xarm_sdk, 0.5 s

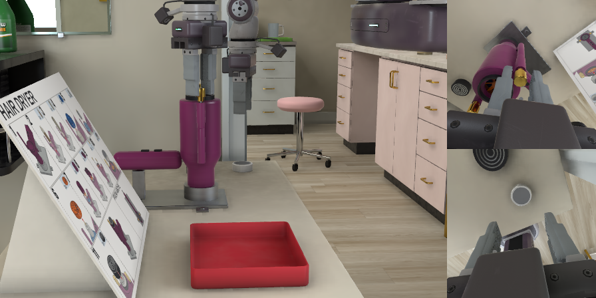R 356 -267 152, 0 0 -100, -26 -97 0, 62. L 464 38 229, 1 0 -100, 78 62 1, 26. Base. Camera 500 1252 361, -6 -98 -20, -100 7 0
right.set_servo_cartesian([356.1, -267.2, 152.0, -179.9, -0.1, -15.2])
right.set_gripper_position(561)
left.set_servo_cartesian([463.6, 37.7, 229.0, 179.7, 0.3, 128.6])
left.set_gripper_position(238)
base.move(0.0, 0.0, 0.0)

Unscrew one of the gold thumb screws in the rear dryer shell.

right.set_servo_cartesian([356.1, -267.1, 152.0, -179.8, 0.0, -15.2])
left.set_servo_cartesian([463.0, 38.4, 228.6, 179.6, -0.3, 67.9])
base.move(-0.1, 0.0, 0.0)
